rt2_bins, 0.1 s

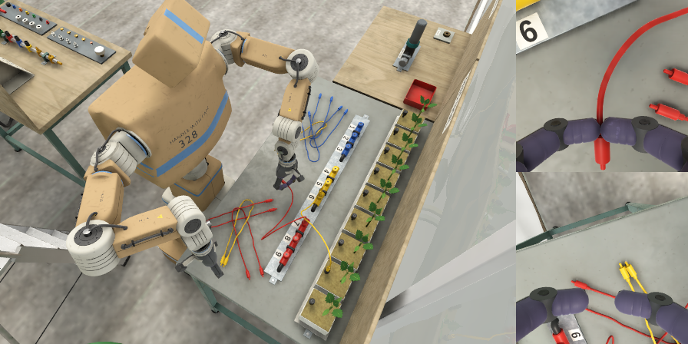R 356 -332 1040, 7 -1 -100, -94 34 -7, 18, tips 0 -18 130, 0 17 130. L 396 91 913, 11 -8 -99, -35 -94 3, 0, tips 0 7 129, 0 -9 130. Base. Camera 637 -525 2083, -27 45 -85, 86 52 0

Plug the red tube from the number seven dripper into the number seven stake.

0 128 128 128 128 128 128 219 128 128 128 128 128 128 134 131 137 115 127 167 255 128 128 128 128 128 128 128 128 128
